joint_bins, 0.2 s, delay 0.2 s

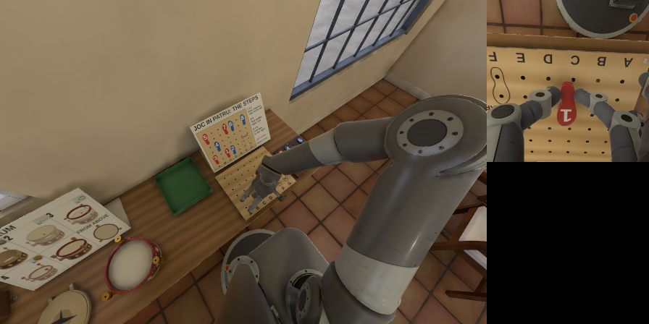R joints -31 42 41 131 -70 34 -69, 193 363 881, -2 0 -100, -100 -4 2, 17, tips 0 -22 176, 30 101 173, 0 18 178, -30 101 173. Torso joints 836. Base. Head 56 62. Camera -25 210 1685, 26 38 -89, 83 -56 0

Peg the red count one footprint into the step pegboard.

126 129 126 128 126 127 131 4 128 127 128 128 132 126 128 130 128 128 132 126 128 128 128 128 128 128
